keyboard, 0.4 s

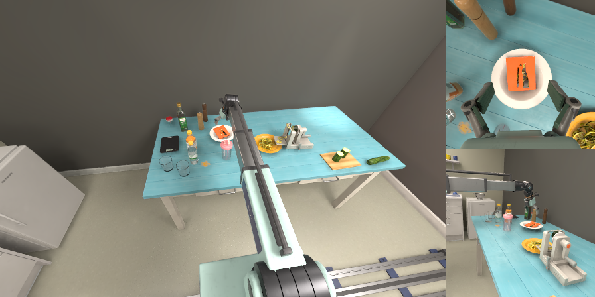R -2 666 927, -21 90 39, 88 0 48, 96. Base. Camera 810, 0 71 70, 100 0 0

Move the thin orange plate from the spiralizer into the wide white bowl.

esc
